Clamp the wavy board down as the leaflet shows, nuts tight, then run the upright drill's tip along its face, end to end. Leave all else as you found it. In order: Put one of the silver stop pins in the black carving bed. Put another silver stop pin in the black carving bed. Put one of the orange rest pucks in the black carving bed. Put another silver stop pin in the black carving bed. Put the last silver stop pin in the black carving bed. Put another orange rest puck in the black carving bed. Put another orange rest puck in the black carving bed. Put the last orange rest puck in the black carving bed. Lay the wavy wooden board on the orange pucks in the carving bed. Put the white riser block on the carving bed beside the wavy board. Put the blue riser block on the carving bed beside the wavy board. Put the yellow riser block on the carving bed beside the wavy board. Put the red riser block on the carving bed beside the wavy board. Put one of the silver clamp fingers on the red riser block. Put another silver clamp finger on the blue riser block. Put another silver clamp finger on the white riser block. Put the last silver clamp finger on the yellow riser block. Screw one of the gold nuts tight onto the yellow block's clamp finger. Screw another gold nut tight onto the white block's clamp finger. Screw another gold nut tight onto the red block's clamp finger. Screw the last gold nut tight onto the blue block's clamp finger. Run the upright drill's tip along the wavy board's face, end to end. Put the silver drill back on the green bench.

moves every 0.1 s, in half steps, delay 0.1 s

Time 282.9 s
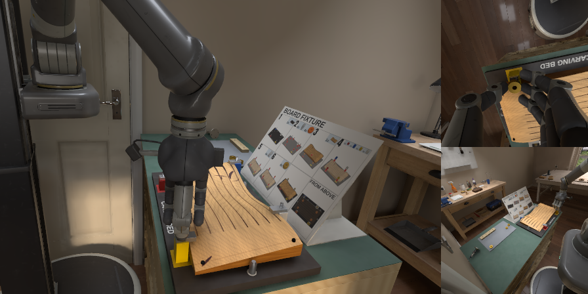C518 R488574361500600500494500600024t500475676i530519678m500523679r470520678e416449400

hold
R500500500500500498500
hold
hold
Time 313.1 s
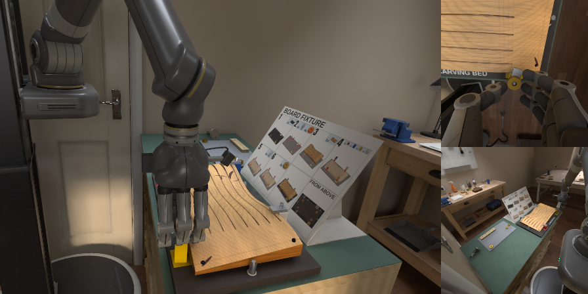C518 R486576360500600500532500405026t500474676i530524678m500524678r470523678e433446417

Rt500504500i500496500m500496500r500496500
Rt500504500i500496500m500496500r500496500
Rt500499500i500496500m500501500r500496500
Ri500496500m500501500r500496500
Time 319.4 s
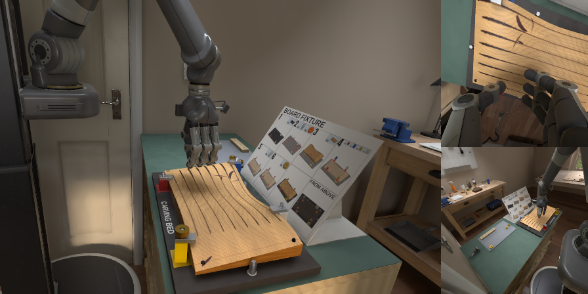C518 R487566433501600499559499419034t500470676i530528678m500528678r470527678e425423455

R502500596500438502500
R502500598500438500500
R502498598500438500500
R500498596500440500500
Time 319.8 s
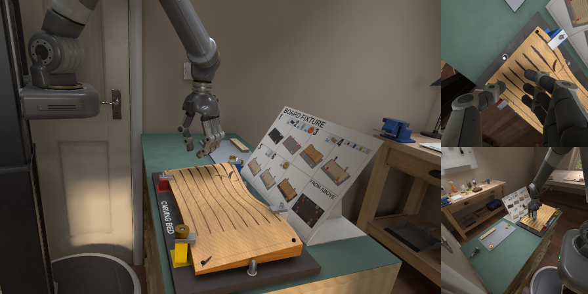C518 R487566455500600500590500456034t500470676i530528678m500528678r470527678e423422460

R502500596502440500500
R502500596502438500500e509504512
R502500598500438502500e513506514
R502500598500438500500
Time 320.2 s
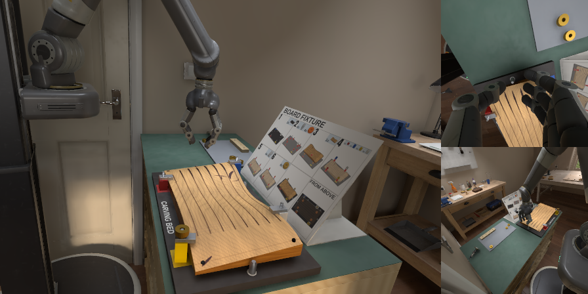C518 R487566477501600500600499502034t500470676i530528678m500528678r470527678e424422465

R502500598502438500500
R500500596502438500500
R502500596500438500500
R502500598500440500500
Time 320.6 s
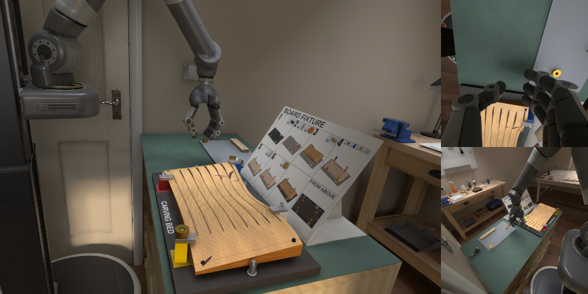C518 R487566498500600500588500548034t500470676i530528678m500528678r470527678e427424470

R500500600500440500500
R500500598500438500500
R502500596500438500500
R502500596502438500500
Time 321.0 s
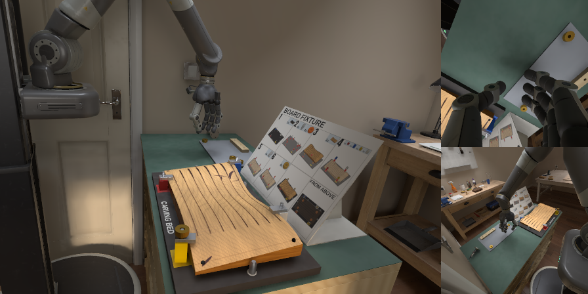C518 R488566520500600499556500583034t500470676i530528678m500528678r470527678e432428476

R502500598502438500500
R502500596500438500500
R502500596500438500500
R502502596502438500500
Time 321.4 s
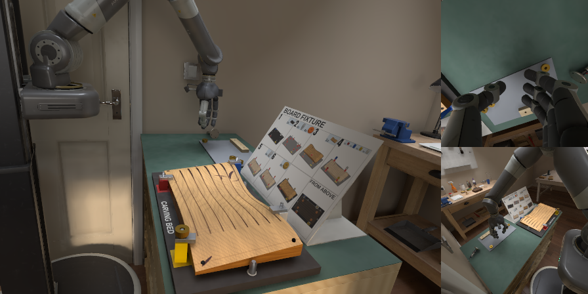C518 R488566541500600500511500599034t500470676i530528678m500528678r470527678e438434484

R501510584502438500500
R502522567500444500500
R500546551500466500500
R499566537502488498500
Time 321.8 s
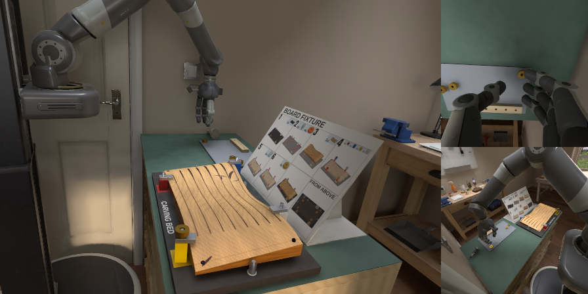C518 R488568558500600500470500595034t500470676i530528678m500528678r470527678e444443492

R500572518502498498500e527544521
R501562506
R502538500
R500512498
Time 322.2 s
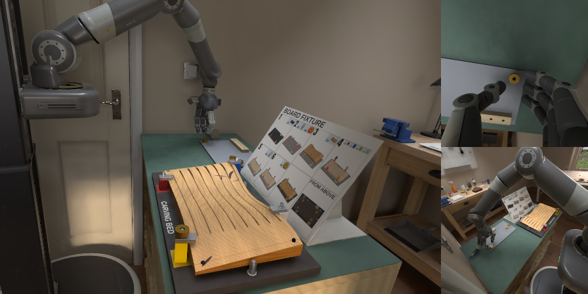C518 R488583565500600499460500591034t500470676i530528678m500528678r470527678e450453498

hold
hold
hold
hold
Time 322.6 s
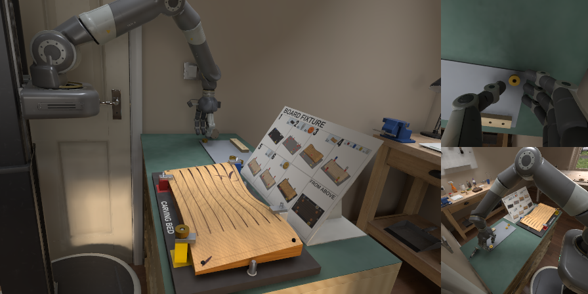C518 R488584565500600500460500592034t500470676i530528678m500528678r470527678e450453498

hold
R500518500
R500534500
R500536500
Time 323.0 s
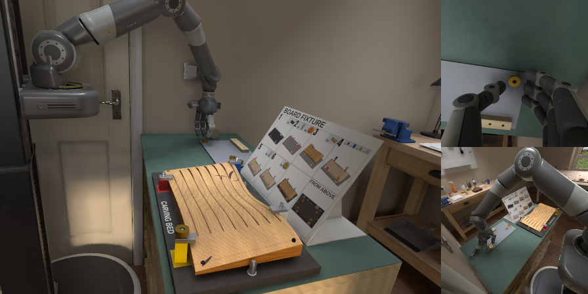C518 R488587564500600500460500592034t500470676i530528678m500528678r470527678e450454498

R500526500t500504500i500496500m500496500r500496500
R500514498i500495500m500495500r500495500
R500504498t500504500i500495500m500495500
Rt500504500i500495500m500495500r500495500
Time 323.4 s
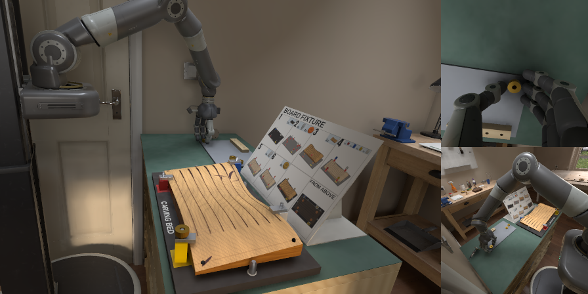C518 R488592565500600500460500592029t500472676i530525678m500525678r470525678e452457500

Rt500501500i500501500m500499500r500501500
Rt500502500i500499500m500499500r500499500
R500498500t500503499m500498499
R500484500t500504499i500498499m500497499r500498499
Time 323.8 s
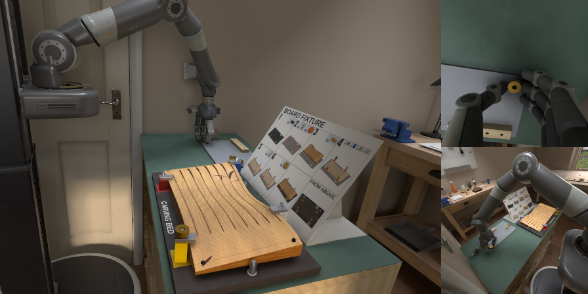C518 R488592564500600500460500592025t500475676i530522678m500523678r470522678e452457500

R500462500
R500432500i500498500
R501408496i500499500r500499500
R509398476
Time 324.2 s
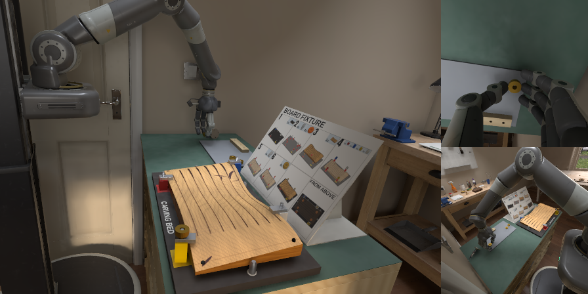C518 R488581564501600500460500592024t500476675i530520678m500523678r470521677e450452498

R518406447m500496499
R529440414500502502500
R538476390500504502500
R542496379498504502500
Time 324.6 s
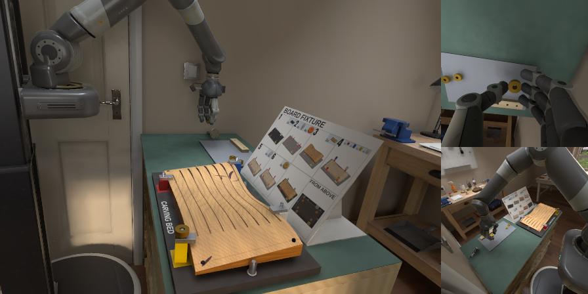C518 R492565554501600501460500592024t500476675i530520677m500523678r470520677e444440487

R540498379498504502500e500490431
R540500379498504500500e500492433
R542500379500504500500
R541500381500504500500
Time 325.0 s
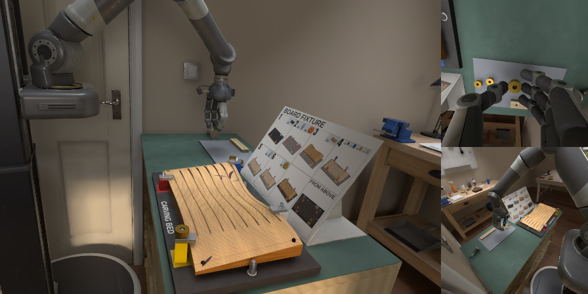C518 R502564524500600500463500593024t500476675i530520677m500523678r470520677e443437472

R541500381498504500500
R541500381498504500500
R541500381500504500500
R541500381500504500500
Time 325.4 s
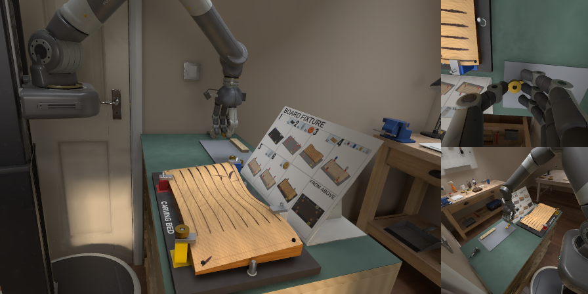C518 R511564498500600500466500594024t500476675i530520677m500523678r470520677e443436459

R540500379498504500500
R540500379498504500500
R541500381
R541500381500504498500e503524444
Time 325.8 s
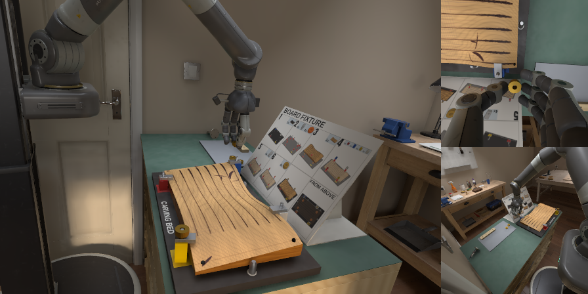C518 R519564474500600500468500595024t500476675i530520677m500523678r470520677e443439447

R541500381500504498500
R539500382500504500500
R541498381498504500500
R541500381498504500500
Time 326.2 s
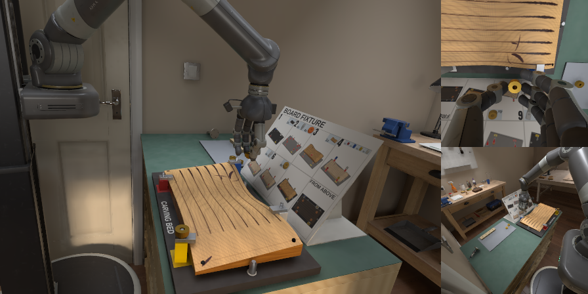C518 R528564448500600500471499596024t500476675i530520677m500523678r470520677e444445436

R541500381500504498500
R540500379500504498500
R540500379
R541500381498504498500
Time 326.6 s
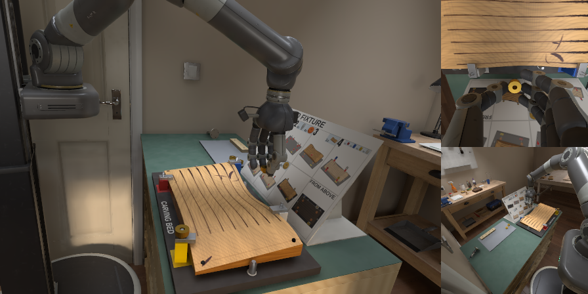C518 R539564418500600500474499597024t500476675i530520677m500523678r470520677e448455428

R540504388
R531514412500502498500
R520526441
R510518471498502498500
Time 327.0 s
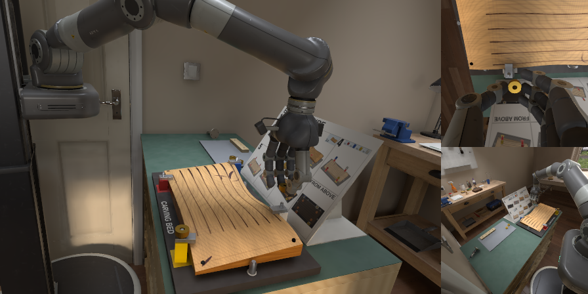C518 R546567396500600501476499597024t500476675i530520677m500523678r470520677e453471422

R505506493
hold
hold
hold
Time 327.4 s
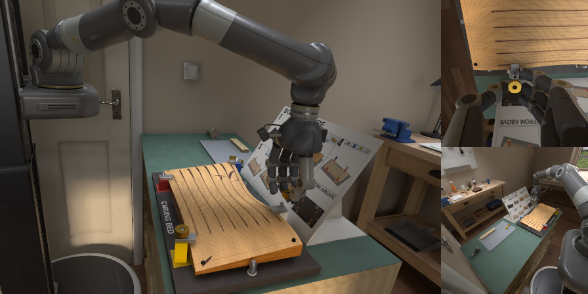C518 R547568394500600500477500597024t500476675i530520677m500523678r470520677e455476421

hold
hold
R489502498
R480506494
R483506495
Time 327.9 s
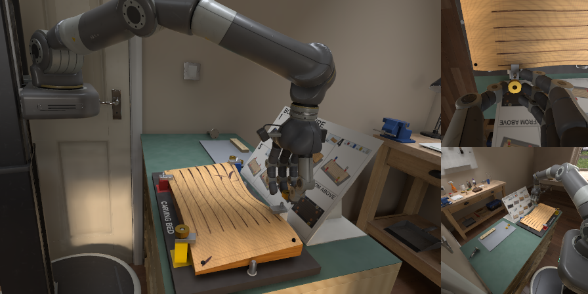C518 R547568394500600500477501597024t500476675i530520677m500523678r470520677e454474421

R491508498
R500510500
R502508502
R502508502
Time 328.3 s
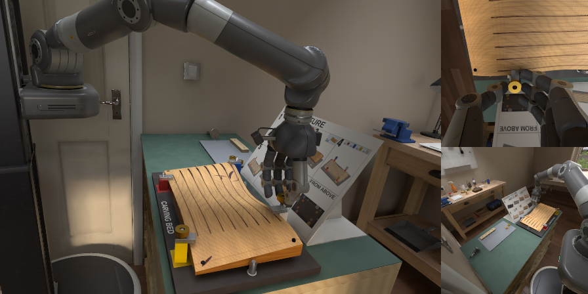C518 R544570393501600500477501597024t500476675i530520677m500523678r470520677e453473420

R500510500
R500512500
R500510498
hold
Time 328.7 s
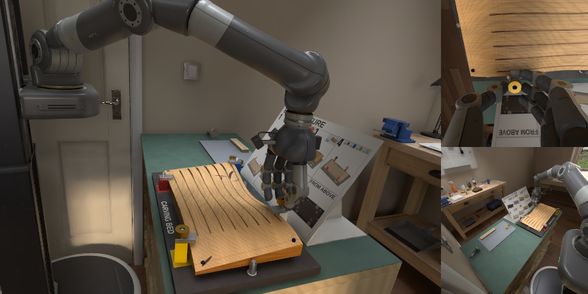C518 R544573393500600500477500597024t500476675i530520677m500523678r470520677e453474420

R500500500
R500500500
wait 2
R498500500500544502500t500503499i500499500m500495499r500499500e510498516
R498500500502588500500t500507498i500497499m500493498r500497499e516490529
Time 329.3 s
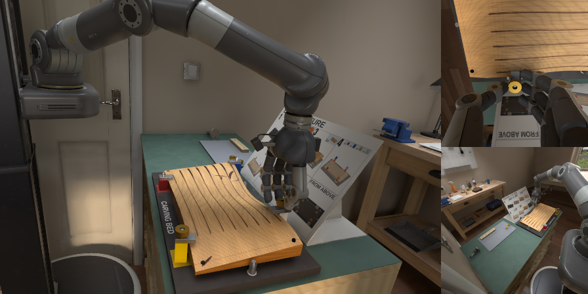C518 R544574393500600500477500597024t500476675i530520677m500523678r470520677e453475420

R500500500500602500500t500510497i500496499m500491498r500496499
R500500500500602500500i500496499
R500500500500602500500t500510497r500497500
R500500502500602500500t500508497m500491497
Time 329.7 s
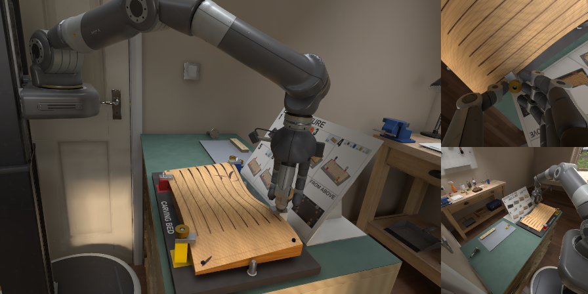C518 R544574393500600500547500588022t500477675i530517677m500523679r470517676e456473425

R500500502500604500500t500507498m500492497r500499500
R500500502500604500500t500506498i500501500m500493498r500501500
R500500502500602500500t500505498
R500500502500602500500t500504499
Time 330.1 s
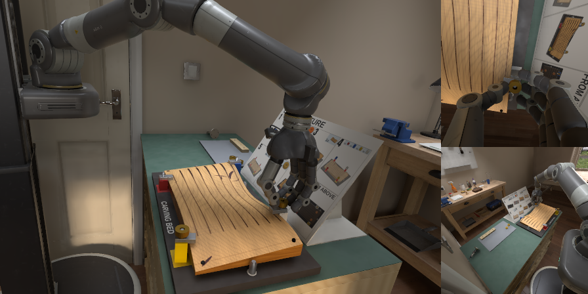C518 R544574393500600500592500538022t500477675i530515676m500523678r470515677e457473429

R500500502500604500500i500501501r500501501
R500500502500604500500t500506498m500493498
R500500502500602500500
R500500502500602500500
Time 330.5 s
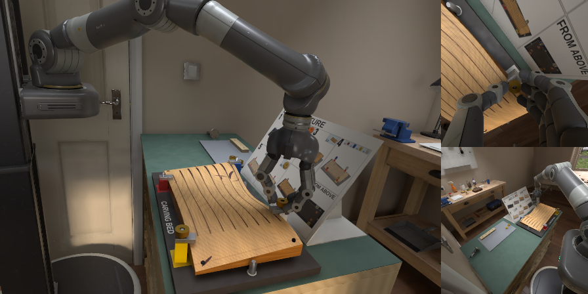C518 R544574393500600500588500452023t500476676i530517677m500523678r470517677e459472433

R500500502500604500500t500505499
R502500502500604500500
R502500502500602500500t500504499m500494499e506506511
R502500502500602500500t500503499i500501500r500501500
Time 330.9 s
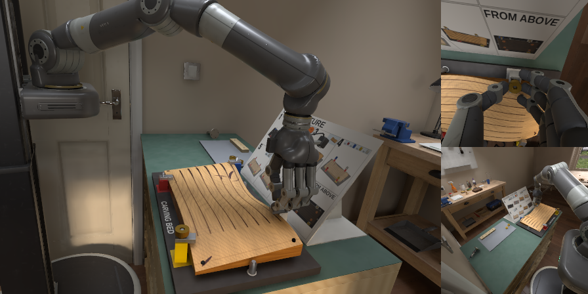C518 R544574394500600500528500404023t500477676i530517677m500523678r470517677e461473437

R502500500500604500500m500494498
R502500500500602500500t500502499
R500500500500602500500i500501500m500495498r500501500
R500500500500604500500
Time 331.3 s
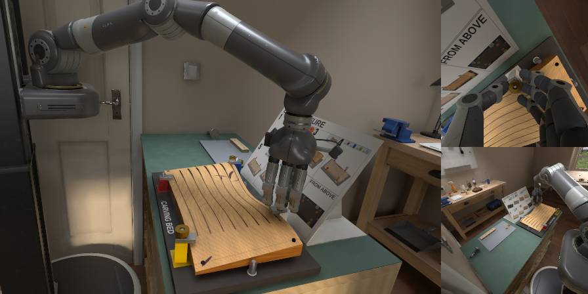C518 R544574394500600500452500412023t500477676i530518677m500523679r470518678e462475440

R502500502500604500500t500504499i500499500m500493498r500499500
R502500500500602500500t500506499m500492498
R500502500500600500500t500505498m500493498
R500500500500568500500t500501499m500497499
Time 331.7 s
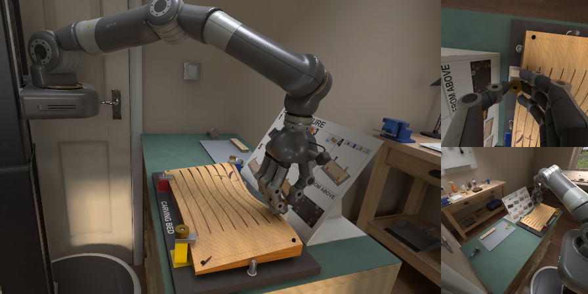C518 R544574393500600500404500473023t500477676i530518677m500524679r470518678e464477444

R500500500500526500500t500499500i500501500m500501500r500502500
Rt500497500i500503500m500502500r500503500
Rt500496500i500505500m500503500r500505500
Rt500495500i500506500m500504500r500505500
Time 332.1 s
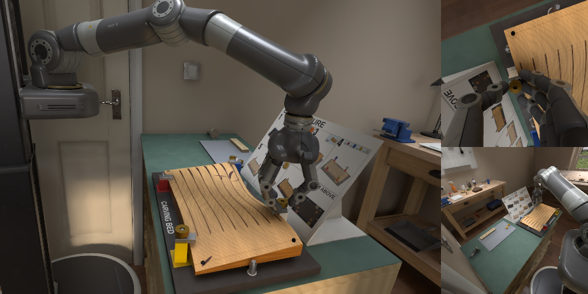C518 R544574393500600500400500504026t500476676i530518677m500525679r470519678e465478445

Rr500504500
R500498500i500505500m500501499r500505500
Rm500499499
hold
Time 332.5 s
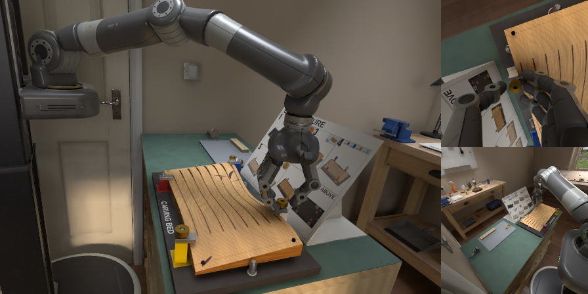C518 R544574393500600500400500503034t500471676i530524677m500529679r470524678e465478445

R498500500500498500500
R498500500500464500500
R500500502500422500500
R500500500500400500500
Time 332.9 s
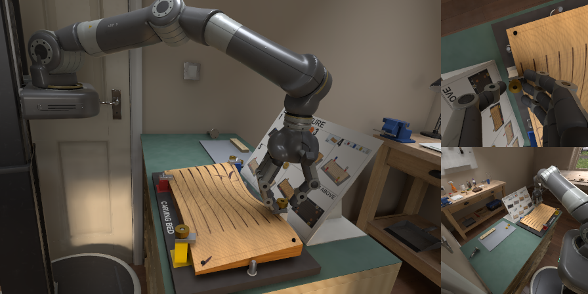C518 R544574394500600500400500492033t500471676i530526677m500528678r470526678e464477445

R500498500500396500500
R498498500500396500500
R498500500500394500500
R498500498500394500500
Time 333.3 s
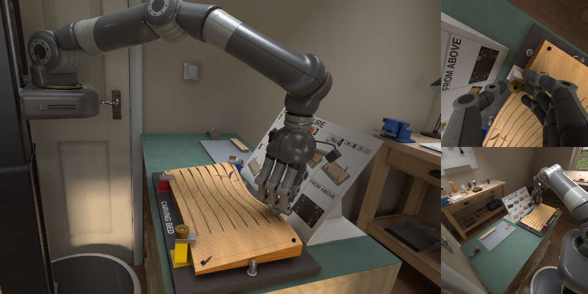C518 R544574394500600500435500424033t500471676i530526677m500528678r470526678e463475441

R500498500500396500500
R498500500500396500500
R498500500500396500500
R500500498500396500500
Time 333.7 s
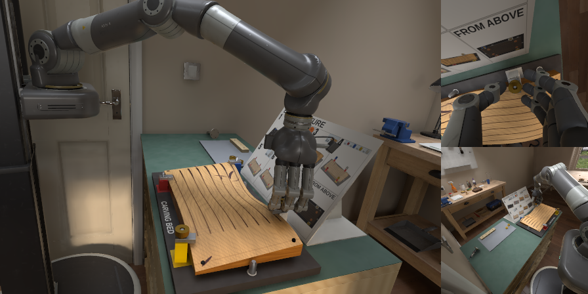C518 R544574394500600500510500400033t500471676i530526677m500528678r470526678e461474438

R500500500502396500500
R500500500502396500500
R500498500500396500500
R500498498500396500500
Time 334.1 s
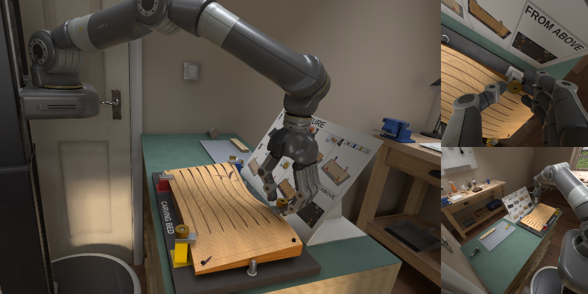C518 R544574393500600500578500438033t500471676i530526677m500528678r470526678e459473433

R500500500500396500500
R500500498500398500500
R500500500500400500500
R500500500500400500500
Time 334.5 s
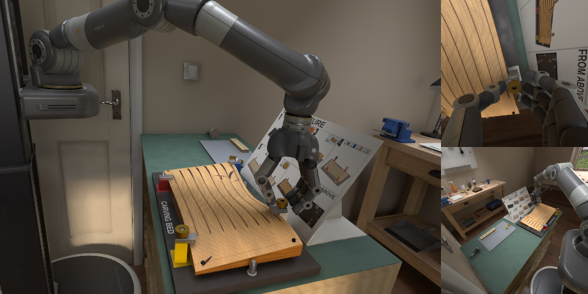C518 R544574393500600500599500513033t500471676i530526677m500528678r470526678e458473430

R500500500500400500500
R500500500500400500500
R500500500500400500500
R500500500500402500500
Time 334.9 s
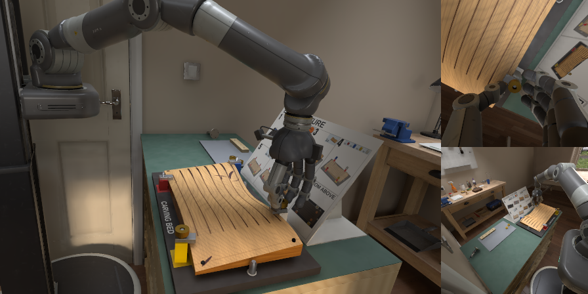C518 R544574393500600500562500578033t500471676i530526677m500528678r470526678e456473426

R500500502500402500500e490504480
R500502502500400500500t500505500i500496500m500496500r500496500
R498502500500400500500
R498500502500404500500m500496500
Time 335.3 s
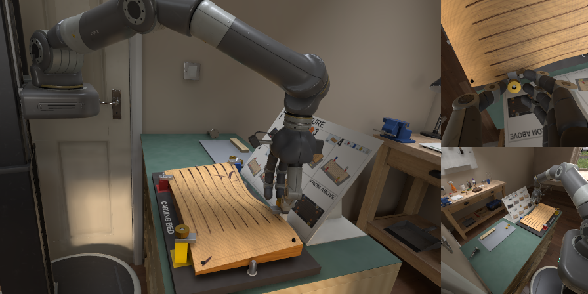C518 R544574393500600500491500600032t500472676i530526677m500527678r470526678e455474422

R500500502500438500500t500501500i500497500m500496500r500497500
R500500502500484500500t500502499i500501500m500499500r500501500
R500500502500536500500t500507497i500499499m500498499r500498499
R500498502500578500500t500511496i500497499m500496498r500497499
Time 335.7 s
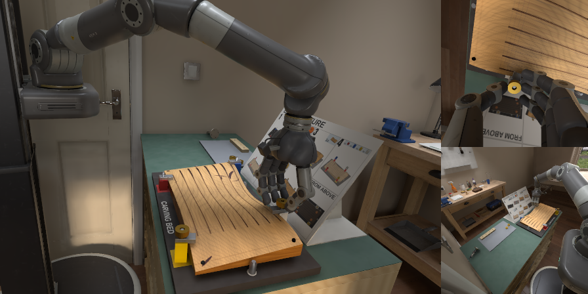C518 R544574393500600500447500585025t500475676i530522677m500523678r470522678e454475421

R500498502500598500500r500496499
R500498502500602500500i500497500m500495499
R501498504500602500500i500498500m500494499r500498500
R501498504500602500500i500498500r500498500
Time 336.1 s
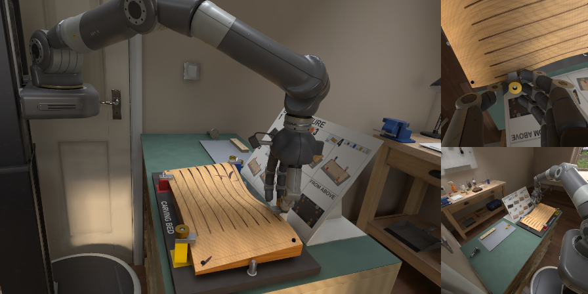C518 R544574393500600500512500599023t500477675i530519677m500523678r470519677e455474424

R501498504500600500500t500510497m500493498
R501498504500600500500
R503498504500602500500i500499500r500499500
R503498504500604500500
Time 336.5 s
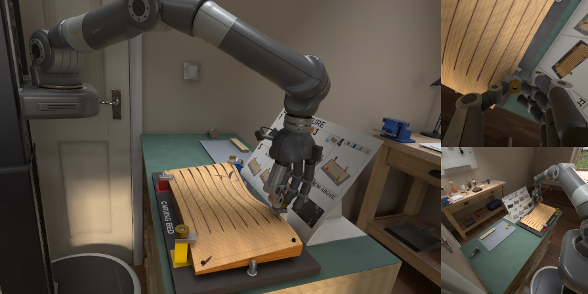C518 R544574393500600500577500563023t500477675i530518677m500523678r470518677e457473427

R503498504500604500500
R504498501500604500500
R504498501500606500500t500509497
R504498501498606498500
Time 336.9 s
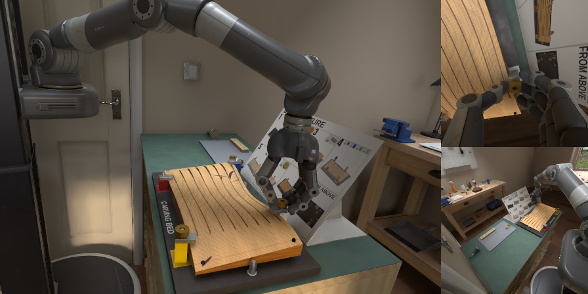C518 R544574393499600501599501490023t500477675i530517676m500523678r470517677e458474430

R504498501498606498500
R504498499500606500500e504504511
R504498499500606500500
R502498500500606498500t500508497i500501500r500501500
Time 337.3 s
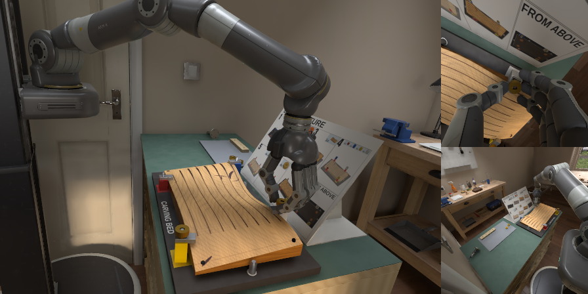C518 R544574393500600500561500421023t500477675i530517676m500523678r470517677e460474434

R502498500500606498500t500508498m500494499
R502498498500606500500t500508498
R502498498500606500500m500493498
R502498498500606500500i500499500r500499500
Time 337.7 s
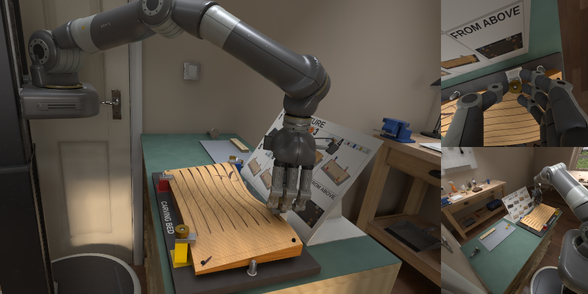C518 R544574394500600500486500401023t500477675i530518677m500524678r470518677e462474438

R500498498500606500500t500507498
R500498498498606500500t500506498i500500501r500500501
R500498498498604500500t500505498m500494498
R498498498500604500500i500502501m500495499r500502501
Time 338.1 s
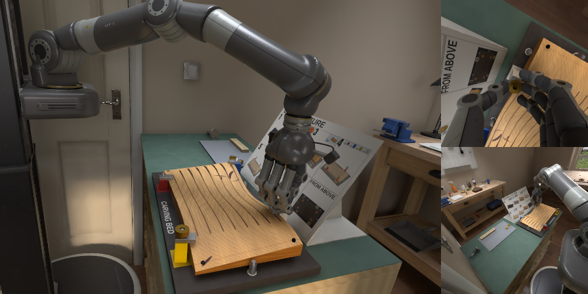C518 R544574394500600500418500442023t500477676i530517677m500524678r470517677e463476443

R498498498500594500500t500503499i500501500m500497499r500501500
R498498498500556500500t500501500i500500499m500499500r500500499
Rt500499500m500501500
R498498500500502500500t500498500i500502500m500503500r500502500
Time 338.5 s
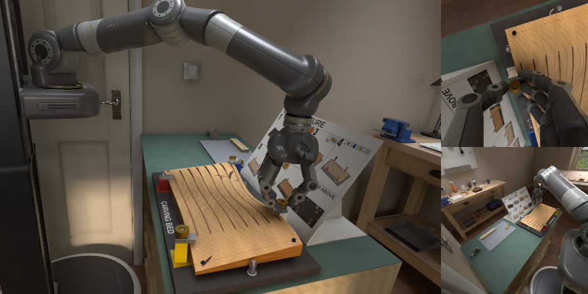C518 R544574393500600500400500503024t500476676i530518677m500524678r470518677e465477446

Rt500497500i500504501m500504500r500504501
Rt500497500i500506501m500505500r500506501
Rt500496500i500506501m500502500r500506501
Rt500498500r500505501
